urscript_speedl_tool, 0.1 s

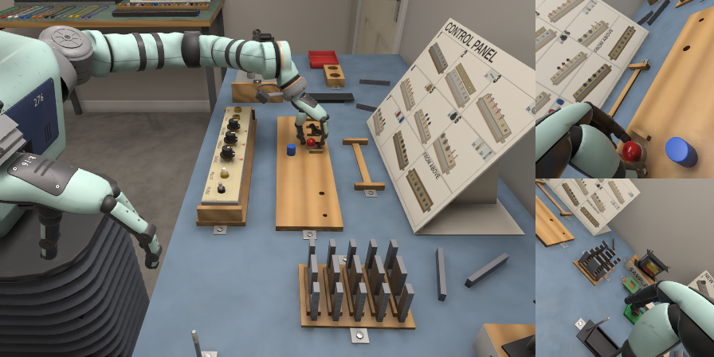R -162 261 245, -1 100 0, 100 1 -1, 81, tips 13 -10 103, 18 89 104, 3 90 105. L 97 442 750, 0 100 0, -93 0 37, 16, tips 13 -19 104, 13 -60 106, 5 -37 62. Base. Camera 457, -1 59 81, 100 1 0

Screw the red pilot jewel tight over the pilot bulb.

speedl(in_tool([0.000, 0.000, 0.000, 0.00, 0.00, 0.00]), a=5) # right
rq_move(0) # right
set_thumb([0.000, 0.000, 0.000]) # right
set_index([0.000, 0.000, 0.000]) # right
set_middle([0.000, 0.000, 0.000]) # right
speedl(in_tool([0.000, 0.000, 0.000, 0.00, 0.00, 0.00]), a=5) # left
rq_move(221) # left
set_thumb([0.000, 0.000, 0.000]) # left
set_index([-0.002, 0.026, 0.000]) # left
set_middle([0.000, 0.000, 0.000]) # left
set_base([0.000, 0.000, 0.00])
